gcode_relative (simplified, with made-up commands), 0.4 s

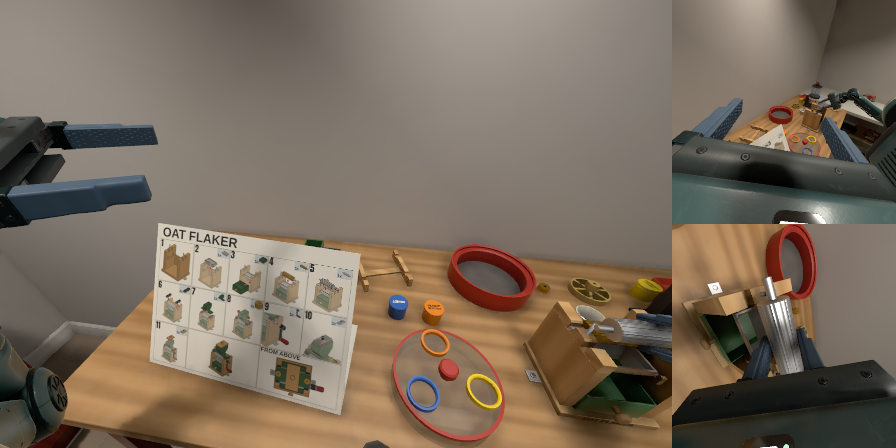R 415 -439 1076, 76 1 -65, 65 0 76, 35. L 328 232 1353, 55 -83 -7, -83 -54 -12, 110. Base. Camera 118 12 1436, 82 11 -56, 14 -99 0

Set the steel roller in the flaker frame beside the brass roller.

T1 G91 G1 X-1.3 Y-5.2 Z-14.9 A4.8 B-1.2 C-1.0 S0.3
